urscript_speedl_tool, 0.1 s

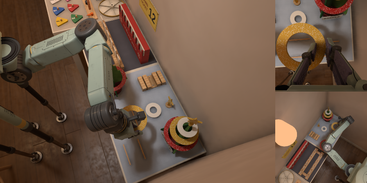R 20 674 178, 38 92 10, 29 -1 -96, 22. Base. Camera 859, 4 89 45, 100 -4 0

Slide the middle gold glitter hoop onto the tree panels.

speedl(in_tool([0.006, -0.189, -0.143, -0.18, 0.07, 0.32]), a=5)
rq_move(255)
set_base([0.000, 0.000, 0.00])
